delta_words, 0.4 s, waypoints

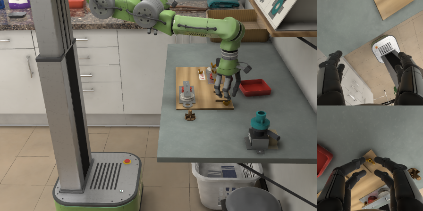R 243 669 1305, 0 100 0, -65 0 -76, 19, tips 18 -18 147, 18 18 147, -18 18 147, -18 -18 147. L -4 559 1811, 0 100 -2, -57 -2 -82, 126, tips 18 74 147, 18 -74 147, -18 -74 147, -18 74 147. Base. Camera 726, -1 48 88, 100 3 0

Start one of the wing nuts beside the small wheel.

R down 5 ccw 44 close 1i500499500m500500500r500501500 L right 0 B500500500
